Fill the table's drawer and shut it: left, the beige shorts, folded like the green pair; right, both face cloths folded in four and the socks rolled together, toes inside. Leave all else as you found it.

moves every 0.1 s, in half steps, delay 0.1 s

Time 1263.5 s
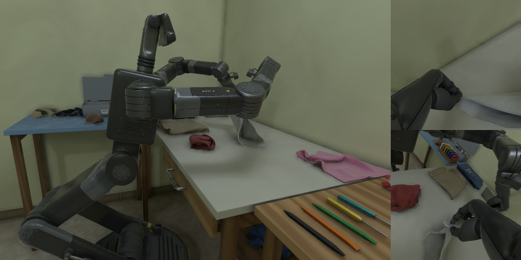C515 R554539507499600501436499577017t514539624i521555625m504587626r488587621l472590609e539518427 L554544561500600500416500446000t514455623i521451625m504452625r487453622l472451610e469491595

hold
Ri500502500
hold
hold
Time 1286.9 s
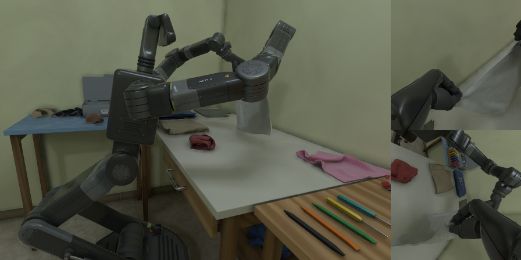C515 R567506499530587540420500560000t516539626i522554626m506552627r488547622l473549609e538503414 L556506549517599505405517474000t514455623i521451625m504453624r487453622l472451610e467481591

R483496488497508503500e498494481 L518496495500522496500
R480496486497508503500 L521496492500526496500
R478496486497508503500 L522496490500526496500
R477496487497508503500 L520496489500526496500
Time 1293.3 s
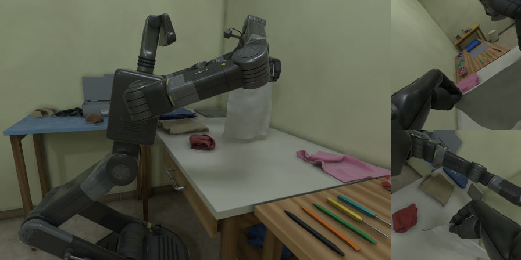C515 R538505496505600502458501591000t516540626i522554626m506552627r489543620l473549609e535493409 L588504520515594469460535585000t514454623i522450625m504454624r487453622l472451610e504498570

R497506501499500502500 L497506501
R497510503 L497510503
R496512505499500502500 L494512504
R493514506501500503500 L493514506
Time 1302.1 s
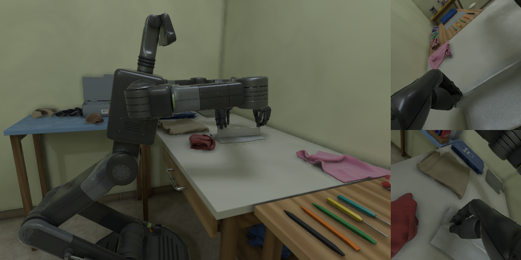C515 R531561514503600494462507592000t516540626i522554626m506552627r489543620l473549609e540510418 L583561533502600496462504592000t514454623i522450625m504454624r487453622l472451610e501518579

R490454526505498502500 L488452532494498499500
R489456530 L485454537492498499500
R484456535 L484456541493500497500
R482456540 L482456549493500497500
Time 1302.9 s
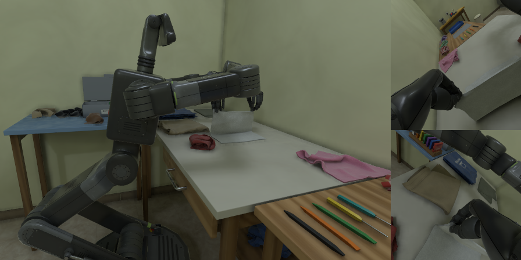C515 R525544529502600496461504592000t516540626i522554626m506552627r489543620l473549609e536502432 L576544550506599486461516591000t514454623i522450625m504454624r487453622l472451610e492514588

R485496533 L484496539
R486502531 L485502537498500499500
R487506529 L486506535498500499500
R490506522 L488506525496500498500
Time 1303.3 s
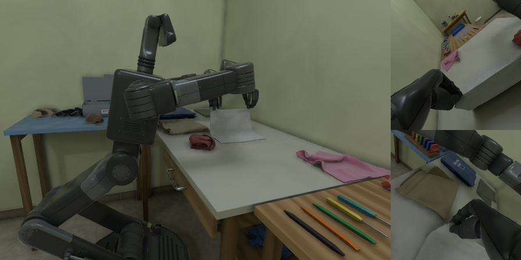C515 R522543537502600496461504592000t516540626i522554626m506552627r489543620l473549609e534502440 L573544559507598483462519590000t514454623i522450625m504454624r487453622l472451610e488514591

R492506514 L493506516
R496506500 L497506501
R500508489 L501508487502500501500
R505510478 L507510475504500502500
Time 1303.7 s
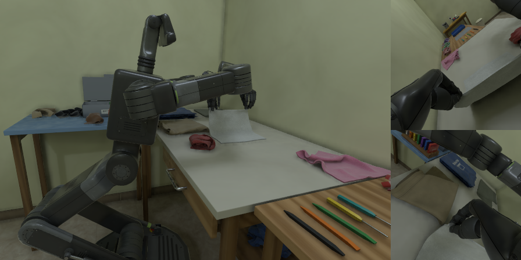C515 R521545540502600496461504592000t516540626i522554626m506552627r489543620l473549609e533503443 L572545563508598481462521590000t514454623i522450625m504454624r487453622l472451610e486516592

R506512472 L509510467504500502500
R508512468 L510512463504500502500
R508514468 L509512465504500500500
R508514468e508504473 L509514465504500500500e518496489
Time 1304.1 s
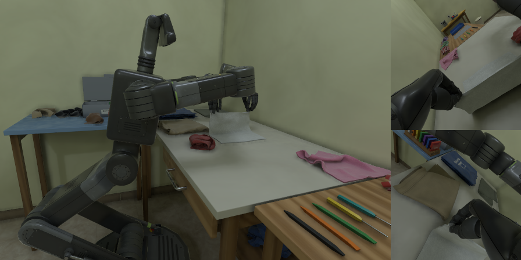C515 R523548535502600497461504592000t516540626i522554626m506552627r489543620l473549609e535504438 L574548557507598483461518590000t514454623i522450625m504454624r487453622l472451610e489517591

R510516469 L509514465505500502500
R508516468 L510514463505500502500
R509518467 L510516463506500501500
R510518469 L512518464506500501500
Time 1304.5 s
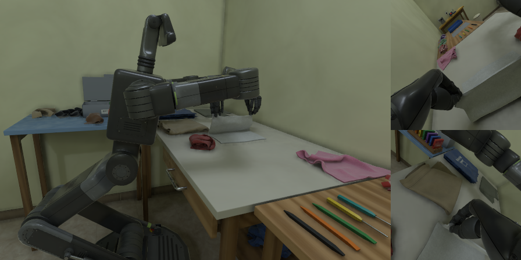C515 R525551529502600497461504592000t516540626i522554626m506552627r489543620l473549609e537506432 L576552550505599487461514591000t514454623i522450625m504454624r487453622l472451610e492516588

R510518469 L509518465505500502500
R507520470 L509520465505500502500
R507520470 L509518465506500501500
R506520472 L509520467506500501500
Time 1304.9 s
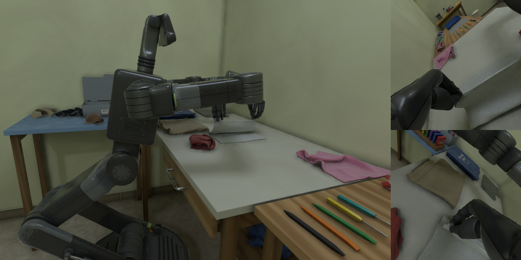C515 R527556523502600497461504592000t516540626i522554626m506552627r489543620l473549609e539509426 L579556544504599491461510592000t514454623i522450625m504454624r487453622l472451610e495517585

R507520475 L510520469504500502500
R507522475 L509522471504500502500
R507524475e503510479 L509524471504500502500e517502481
R507524475 L506524472504500500500
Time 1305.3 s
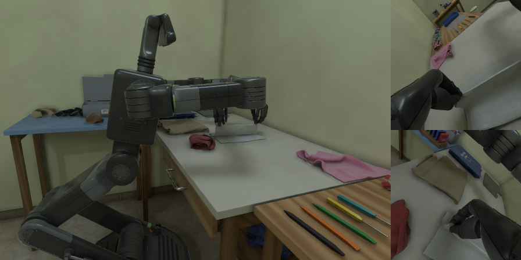C515 R529561518502600497461504592000t516540626i522554626m506552627r489543620l473549609e540512421 L581561537502600494461506592000t514454623i522450625m504454624r487453622l472451610e499518582

R504526476 L506524472504500500500
R504526476 L505526474505500502500
R505526480 L507524475505500502500
R504516486 L505514485
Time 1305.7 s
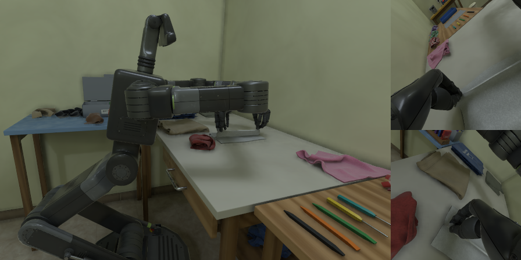C515 R531566514502600497461504592000t516540626i522554626m506552627r489543620l473549609e540515417 L583567532501600497461503592000t514454623i522450625m504454624r487453622l472451610e502519579

hold
hold
R496496498
R497498497 L497498497
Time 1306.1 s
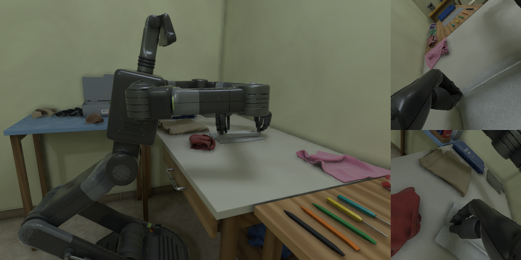C515 R532569512502600497461504592000t516540626i522554626m506552627r489543620l473549609e540516415 L584569531500600499461502592000t514454623i522450625m504454624r487453622l472451610e503520577

R499502493498502499500 L499504493
R500508491496502498500 L500508489
R502510490496502498500 L502512486
R502512490496502498500 L502512486502502501500
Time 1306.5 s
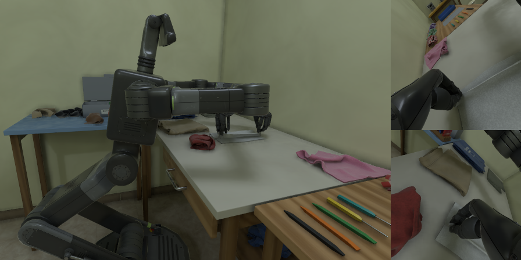C515 R532570511502600495462505592000t516540626i522554626m506552627r489543620l473549609e540516415 L584570530500600498461502592000t514454623i522450625m504454624r487453622l472451610e503520577

R500512489496502498500 L501512487
R500510489495500498500 L501510487
R500510489495500498500 L501512487
R500510491 L501510487
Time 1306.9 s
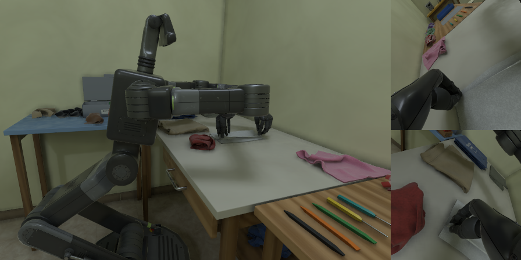C515 R532572509503600492462509592000t515540626i522554626m506552627r489543620l473549609e540516415 L584573527500600499462501592000t514454623i522450625m504454624r487453622l472451610e505522575

R499506493498502499500 L501506492
L500500496503500499500
hold
hold
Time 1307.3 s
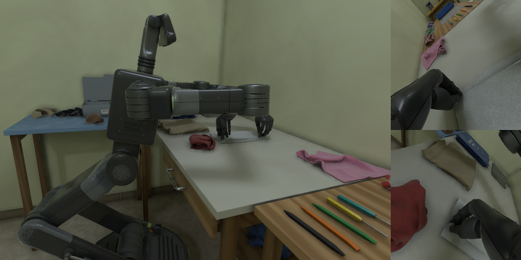C515 R533574508504599490463510592000t515540626i522554626m506552627r489543620l473549609e540516414 L585575526500600500462500592000t514454623i522450625m504454624r487453622l472451610e506523574

hold
Rt503535483i497482491m499488493r499502500l499501500 Lt504476487i497517492m501504497r500499500l500499500
R499498497t502518492i498494497m498498497r498511502l498509501 Lt503491495i499504497m500494500r500492500l498492501
Rt499493498i498510499m497513498r499521503l498520501 Lt501513501i500488500m499482501r499482501l498482501
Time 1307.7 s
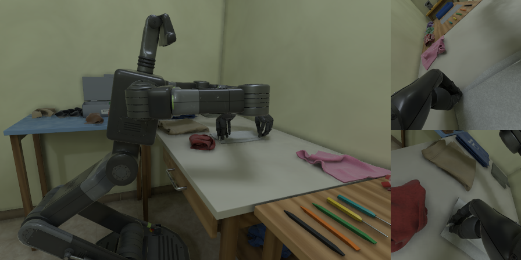C515 R533574508504599490463511592000t516540626i526552626m507552627r488544619l472550609e540516415 L585575526500600500462500592000t515454622i523450626m505453624r487453622l472451610e506523574

Rt499482499i497518500m498516499r499522502l500519500 L499498497t500526503i498479500m499477502r499477500l500475500
Rt501478500i498519500m499513499r501517500l502515499 Lt500526503i500484501m500482502r500483500l501482499
Rt500485500i499512500m499511500r501511499l502508499 Lt500515501i499488500m500490500r501491499l502492499
Rt500495500i499504500m499506500r500507500l501505500 Lt500504500l501498499
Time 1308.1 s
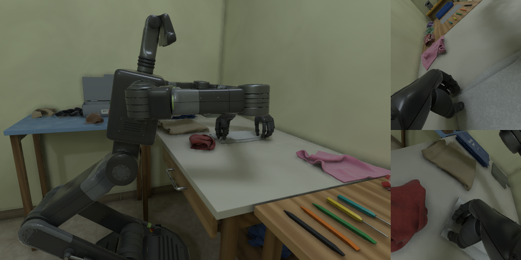C515 R533574508504599490463511592032t515522625i521571626m504568625r488568621l472572609e540516414 L585575526500600500462500592032t515477625i522431626m504430626r487429622l472426610e506523574

Rm500503500
Rt500501500i500499500l500501500 Lr500499500
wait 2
R499498497 L499496497
R500498496
R501498494 L500494496
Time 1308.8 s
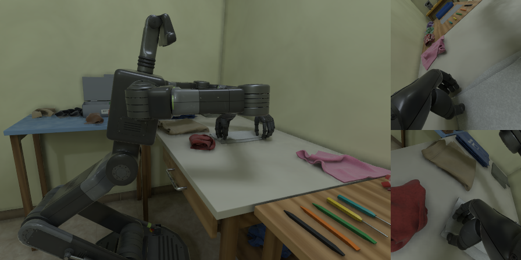C515 R533574508504599490463511592037t515521624i521573625m504573625r487573622l472575609e540516414 L585575526500600500462500592036t515479625i521428625m504427625r487427621l472425609e506523574

R501496494 L501496494
R500496491 L501496492
R500494491 L501496492
R501494492e500494496 L500494491
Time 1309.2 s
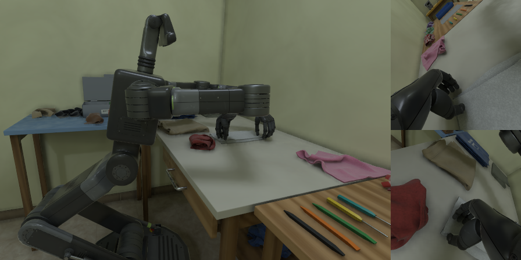C515 R533574507504599490463511592037t515521624i521573625m504573625r487573622l472575609e540516413 L586575525500600500462500593036t515479625i521428625m504427625r487427621l472425609e506522573

R501492494e499492497 L500490491
R501488494 L501486494
R500480496 L500478496
R500472496 L498472495
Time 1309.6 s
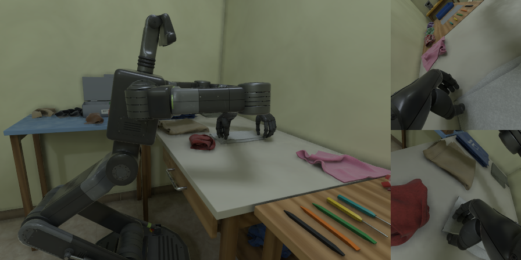C515 R534572506504599490463511592037t515521624i521573625m504573625r487573622l472575609e540515412 L586573524500600500462500593036t515479625i521428625m504427625r487427621l472425609e507522572

R500464496 L499464493e505480494
R500462496 L500462496e505478494
R499464493502502501500 L499462497500498500500e502480496
R502466490502510501500 L498466499500490500500
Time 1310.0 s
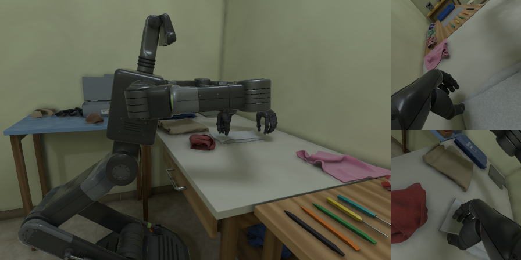C515 R534566506504599490463510592037t515521624i521573625m504573625r487573622l472575609e540512412 L586567523500600500462500593036t515479625i521428625m504427625r487427621l472425609e507518572

R504468486504518500500 L496468500500482500500
R504470482506520501500 L493468501500478500500
R505470478506520501500 L491468505500476500500
R507468475505522502500e491478463 L490468507500478500500
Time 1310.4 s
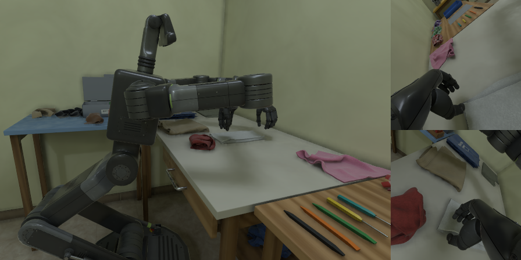C515 R535560503503600493473508596037t515521624i521573625m504573625r487573622l472575609e539509407 L586561523500600500452500588036t515479625i521428625m504427625r487427621l472425609e505514574

R511470472505522502500 L491470509500478500500
R512470468506520501500 L490468508498478499500
R512470464506520501500 L486470511500478500500
R516468461506522501500 L485468513500478500500
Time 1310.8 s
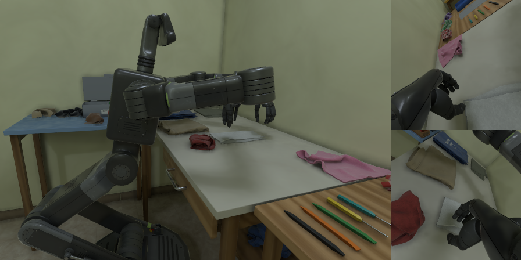C515 R537554498501600497488503599037t515521624i521573625m504573625r487573622l472575609e537505398 L584555525500600500439500579036t515479625i521428625m504427625r487427621l472425609e501510578

R511474466504518502500 L486472511500482500500
R505484480502510501500 L493484506500490500500
L497494501
hold
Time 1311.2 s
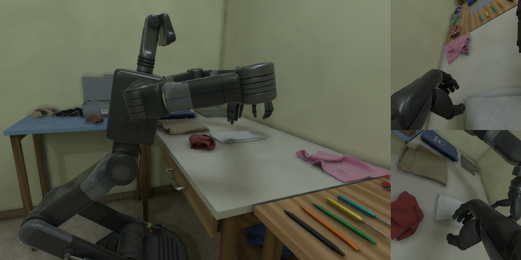C515 R540549492500600500500500600037t515521624i521573625m504573625r487573622l472575609e535503390 L582550528500600500429501571036t515479625i521428625m504427625r487427621l472425609e497506581

hold
hold
R511496476503502499500 L500500504502488501500t500497500i500502500m500501501r500501500l500502500
R523494455 L504504511501474503500t500496499m501500500r500503500l500503500e498486499
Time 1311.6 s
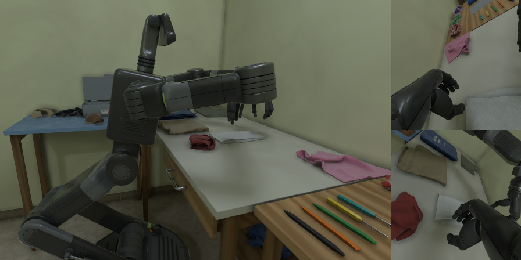C515 R540549492500600500500500600037t515521624i521573625m504573625r487573622l472575609e535503390 L582550528500600500429500571036t515479625i521428625m504427625r487427621l472425609e497506581

R528492443504504500500e481510450 L508508512500468504500t501489498i500506499m500502500e496484500
R526492444504504500500 L508508512500468504500t500497500i500501500m500501500e500484496
R525492450504506500500 L508508512503470503500t500493498i500504499m500503499
R524494452 L505510513503470503500t499505501i500499500m500502500
